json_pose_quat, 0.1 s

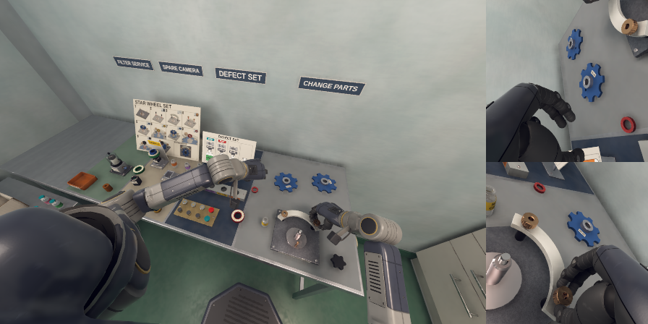R 448 -172 948, 1 1 -100, 77 63 1, 16, tips 14 31 124, 24 63 125, 6 62 124, -10 40 61, -21 40 55. L 512 116 1053, 51 25 -83, -44 90 0, 35, tips 15 -22 125, 24 -72 125, 7 -72 125, -10 -40 66, -21 -39 60. Base. Camera 109 24 1576, 65 21 -73, 31 -95 0
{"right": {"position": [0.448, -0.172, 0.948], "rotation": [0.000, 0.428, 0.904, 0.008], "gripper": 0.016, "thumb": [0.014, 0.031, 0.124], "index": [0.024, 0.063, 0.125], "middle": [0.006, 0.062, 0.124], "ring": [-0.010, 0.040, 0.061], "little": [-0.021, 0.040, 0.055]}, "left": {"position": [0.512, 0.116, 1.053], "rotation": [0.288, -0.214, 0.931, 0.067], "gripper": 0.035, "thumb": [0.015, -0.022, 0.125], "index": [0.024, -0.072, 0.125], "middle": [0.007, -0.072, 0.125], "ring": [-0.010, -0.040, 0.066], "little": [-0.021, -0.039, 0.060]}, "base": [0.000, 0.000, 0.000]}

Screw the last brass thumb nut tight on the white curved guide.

{"right": {"position": [0.449, -0.170, 0.949], "rotation": [0.005, 0.641, 0.768, 0.004], "gripper": 0.001, "thumb": [0.018, 0.050, 0.117], "index": [0.022, 0.054, 0.122], "middle": [0.006, 0.054, 0.121], "ring": [-0.010, 0.040, 0.059], "little": [-0.021, 0.040, 0.054]}, "left": {"position": [0.511, 0.117, 1.053], "rotation": [0.288, -0.215, 0.931, 0.066], "ring": [-0.010, -0.039, 0.065]}}
